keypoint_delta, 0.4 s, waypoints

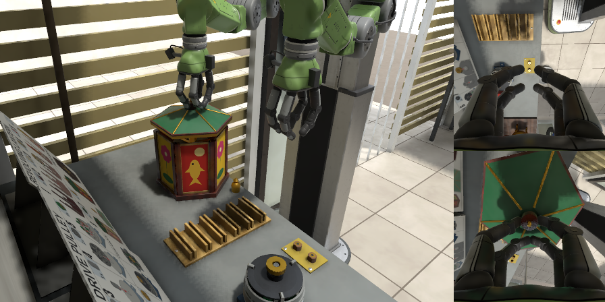R -76 357 876, 0 100 0, 49 0 87, 21, tips 18 -18 146, 18 19 146, -18 6 142, -18 -4 141. L 137 318 653, 0 100 0, 82 0 57, 15, tips 18 15 146, 18 -16 146, -18 -15 147, -18 15 146. Base. Camera 610, 1 50 87, 100 -1 0

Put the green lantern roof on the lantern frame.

R498510499508501513494500488t501523489i502466483m500481489r500517490 L500500500496500498503500504t500499500i500500500m500500500r500500500 B500500500
